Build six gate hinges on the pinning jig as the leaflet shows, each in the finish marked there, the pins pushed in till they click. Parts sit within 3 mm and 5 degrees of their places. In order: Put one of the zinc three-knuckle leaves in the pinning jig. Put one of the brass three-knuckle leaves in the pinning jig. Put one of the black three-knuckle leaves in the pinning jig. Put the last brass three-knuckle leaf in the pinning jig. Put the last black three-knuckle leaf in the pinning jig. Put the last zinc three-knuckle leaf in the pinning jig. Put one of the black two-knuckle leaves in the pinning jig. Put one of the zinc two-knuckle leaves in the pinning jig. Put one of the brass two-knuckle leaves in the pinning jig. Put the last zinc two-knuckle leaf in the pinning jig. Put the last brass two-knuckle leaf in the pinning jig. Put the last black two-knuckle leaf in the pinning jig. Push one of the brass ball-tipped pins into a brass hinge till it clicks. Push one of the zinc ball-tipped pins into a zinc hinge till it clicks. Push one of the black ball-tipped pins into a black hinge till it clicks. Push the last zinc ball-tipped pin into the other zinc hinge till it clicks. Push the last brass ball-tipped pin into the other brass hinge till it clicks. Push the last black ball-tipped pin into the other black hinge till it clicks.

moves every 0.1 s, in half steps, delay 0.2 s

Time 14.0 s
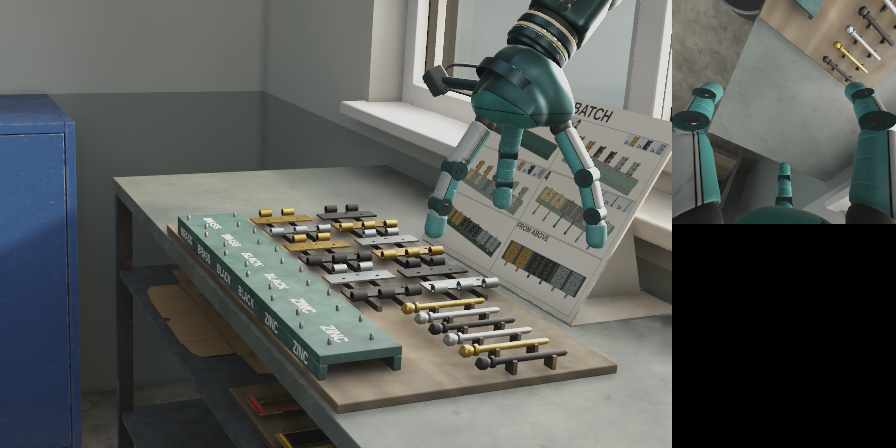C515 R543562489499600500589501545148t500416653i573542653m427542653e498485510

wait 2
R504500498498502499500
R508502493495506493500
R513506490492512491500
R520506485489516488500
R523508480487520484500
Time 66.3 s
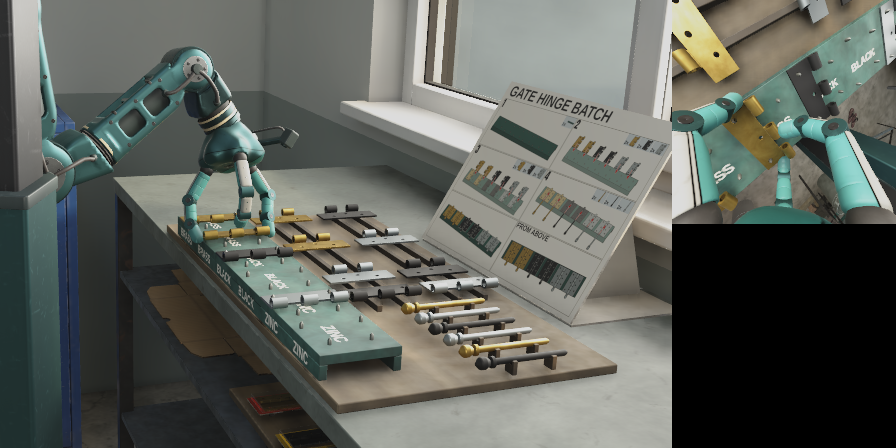C515 R468603617519588457439477425068t500439652i502501639m444532652e400580594

Rt500499500i502501500m499500500
Rt500499500i503501501m499500500
Rt500499500i504502502
R499492502t500493500i518511508m494503500
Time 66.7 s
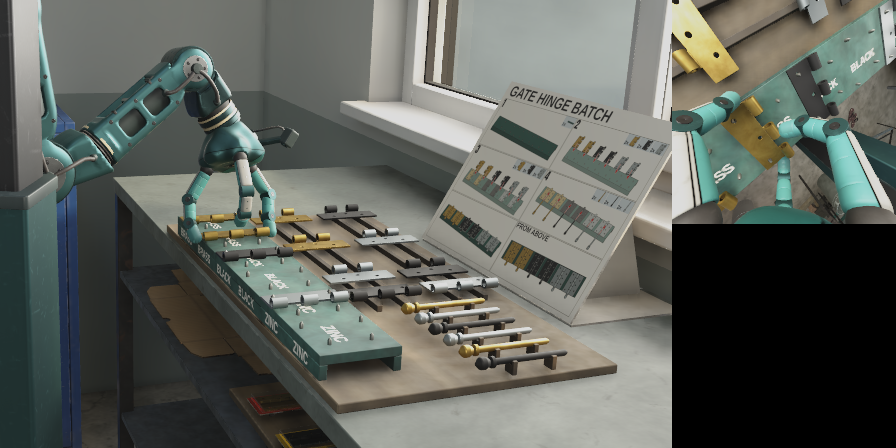C515 R468603617519588457438477425073t500436652i503502639m441534652e400580594

R499480502t500486499i532519511m490506500
R504468498t500489500i538522510
R509462492t500497500i533519506m496502500
R519468482t500504500i526515502m501500500
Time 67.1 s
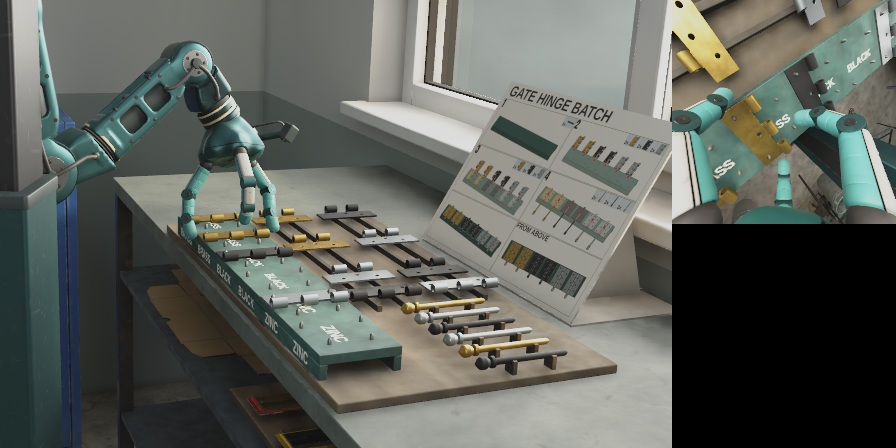C515 R468599617519588457439477425111t500423652i532519650m432539652e402579595

R535482469t500505500i516509500m503498500
R555496454502502501500t500505501i509505500m504498501
R573502441t500504501m504498501
R584506431502500501500i502501500m504498500
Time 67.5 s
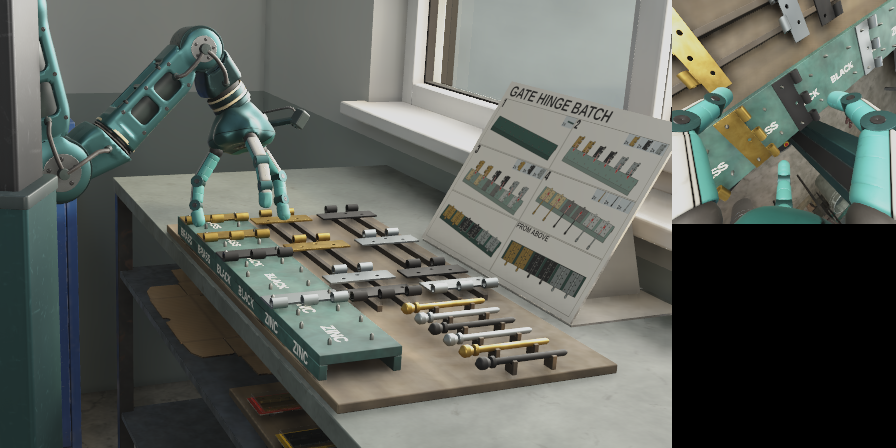C515 R475595611518589458438477425126t500428652i558533653m434538652e407578596

R590506426503500500500m504498500
R591504425503500500500m504498500
R590502423503500500500
R589502425503500500500
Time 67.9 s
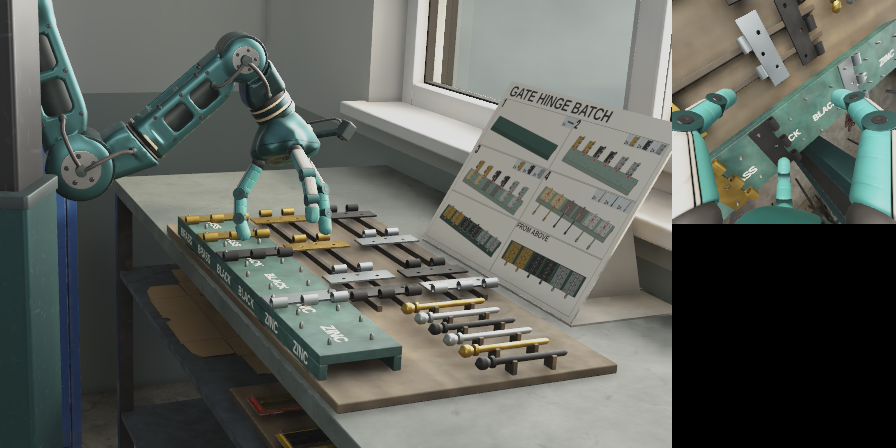C515 R491596598517590459438478425122t500431653i559534653m438536653e415577595

R590504426503500500500
R589504428503500500500
R582504433503500500500
R565502445
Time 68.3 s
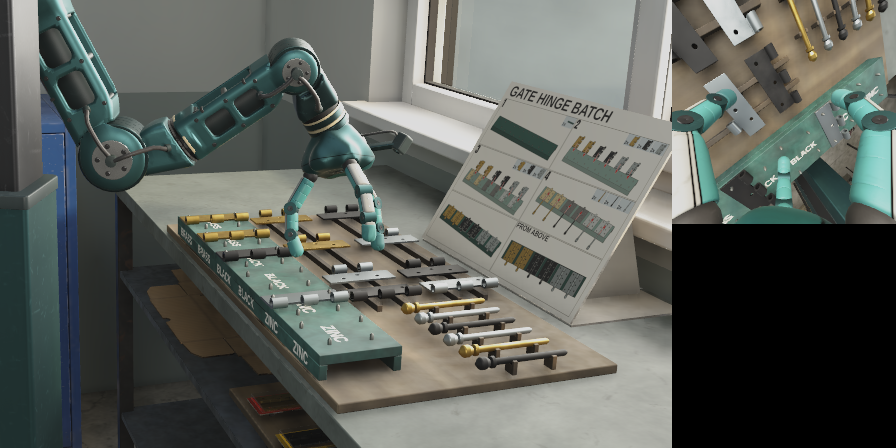C515 R511597581516591461438479424121t500431653i559534653m440535653e432570589

R543500463501500498500
R523500480
hold
R501500498500500500500
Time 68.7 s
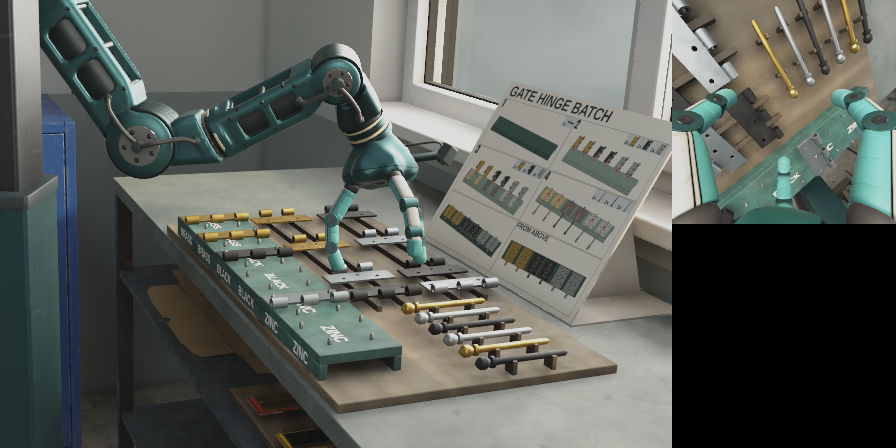C515 R522598573516591462438480424121t500431653i559534653m440535653e440565585

hold
R500500500
hold
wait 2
R499508502
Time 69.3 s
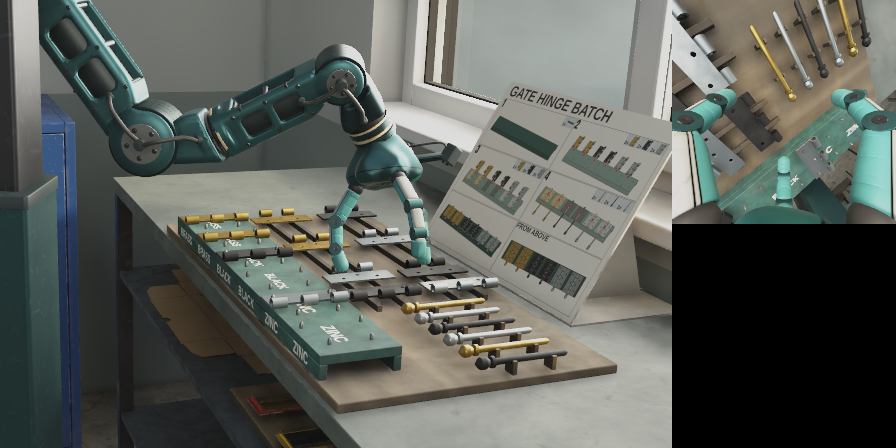C515 R522598572516591462438480424121t500431653i559534653m440535653e440565585

R499518502
R499532502
R500540500
R500540500
R500534500
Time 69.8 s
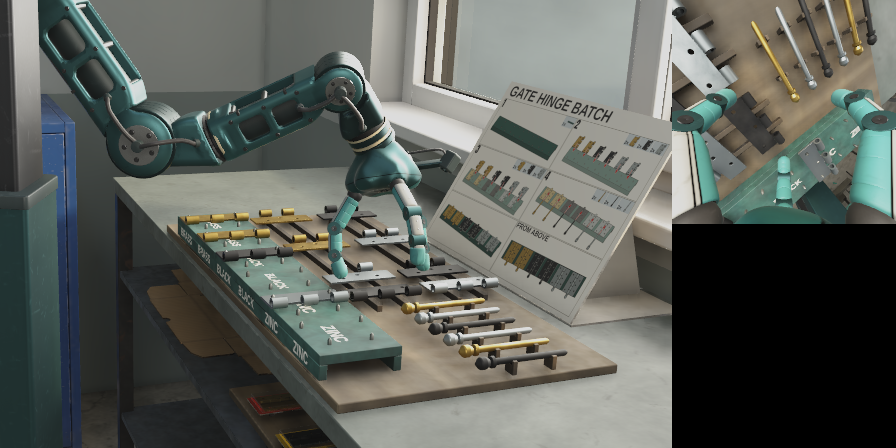C515 R522601573516591462438479424121t500431653i559534653m440535653e439566585

R500528500
R500522500
hold
R497506500i499499500m502499500
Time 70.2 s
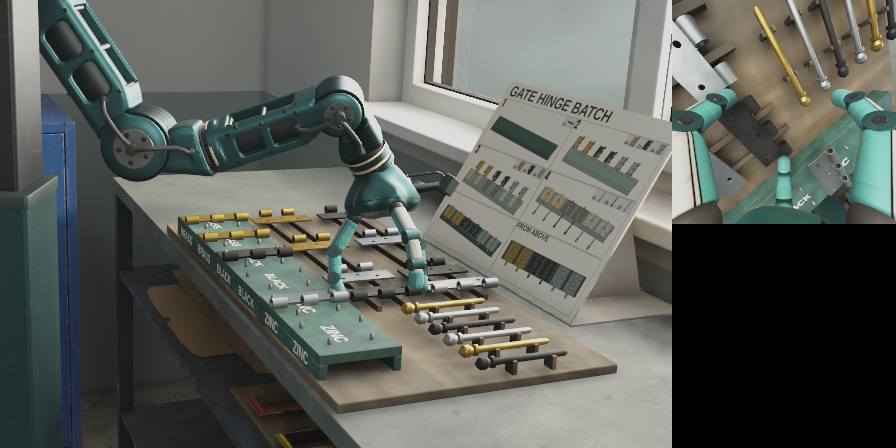C515 R522608573516591462438479424121t500431653i559534653m440535653e438567585

Rt500504500i493496501m507496501
Rt500509500i488493501m512493501
R500506500
Ri495497500m509495501
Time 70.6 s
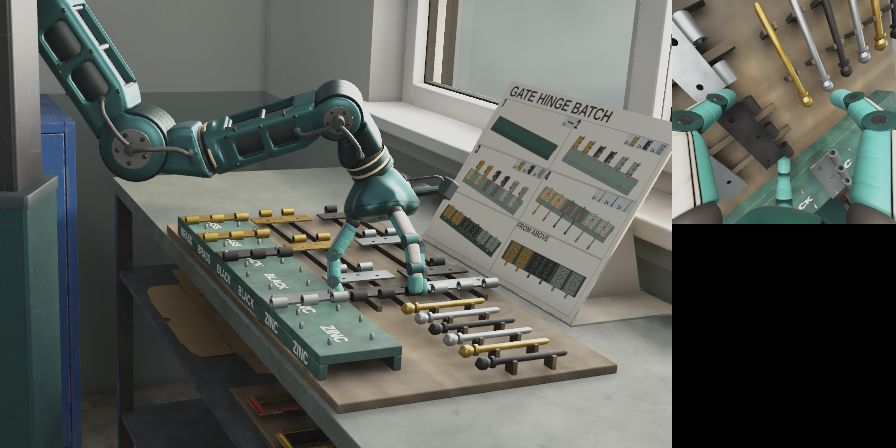C515 R522609573516591463438480424119t500431653i557533653m441534652e438567585

Rt500504500i500500499m507496500
Rt500503500i503502499m505497500
Rt500505501i500500499m508495501
Rt500516500i484491499m523487500
Rt500530498i468481494m540477495
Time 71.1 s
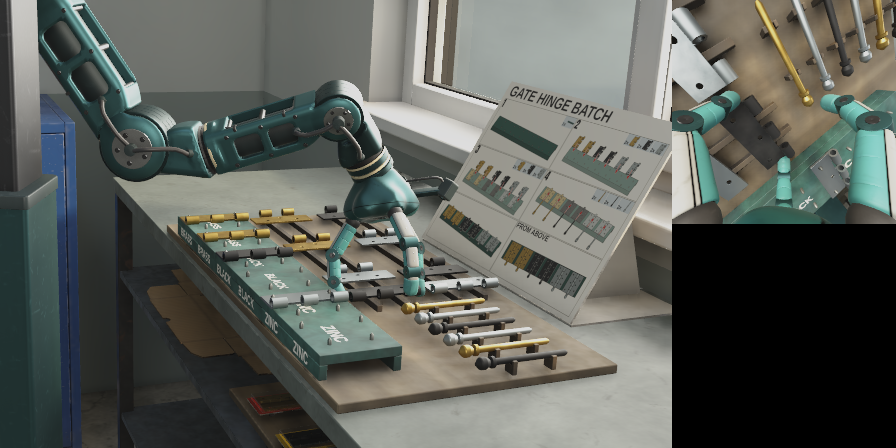C515 R522609573515591463438479424108t500435652i549528653m443533652e438567585

Rt500538495i462478489m549472489
Ri475485491m549472488
Rt500545491i484491492m554469483
Ri495497498
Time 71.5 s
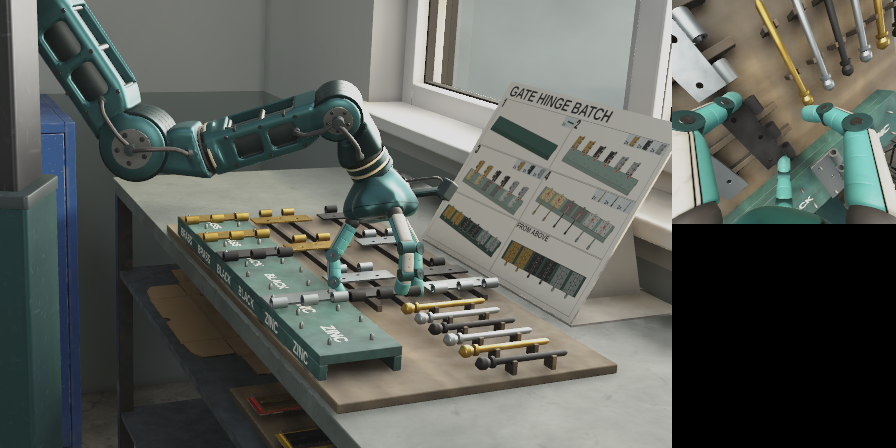C515 R521609573515592463438479424080t500438653i516509646m445532652e438567585

Rt500544491i499499500m554469483
hold
R501502498
R501492498
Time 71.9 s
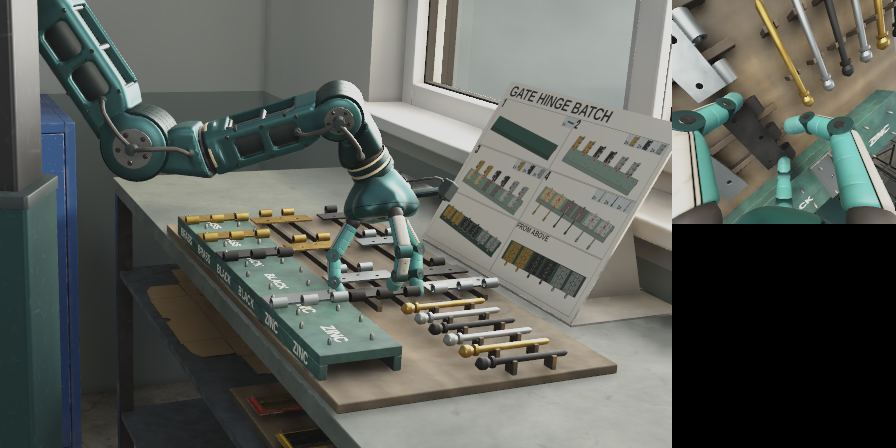C515 R522609573515591463438479424073t500439652i508505642m444532652e438567585

R501478498
R500454500
R497438500
R487440500
R473452499t500543491m554470483
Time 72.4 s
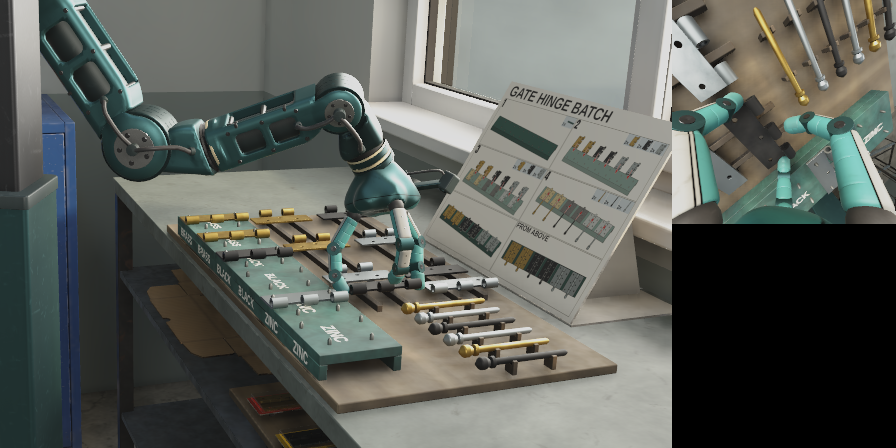C515 R522605573516591462438479424073t500439652i508505642m444532652e438567585

R453472498m555470483
R436488497m555470483
R416498496m555470483
R403500496m555470483
